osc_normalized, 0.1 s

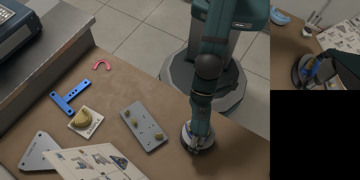R 672 72 40, 1 -6 -100, 98 18 0, 92, tips 19 -10 124, 20 103 125, 3 92 126. Camera 987 70 797, -45 -27 -85, -39 92 -9

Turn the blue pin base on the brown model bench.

[0.016, 0.003, 0.000, 0.000, 0.000, 0.000, -0.61, -0.008, -0.001, 0.000, 0.000, 0.000, 0.000, 0.000, 0.000, 0.000]
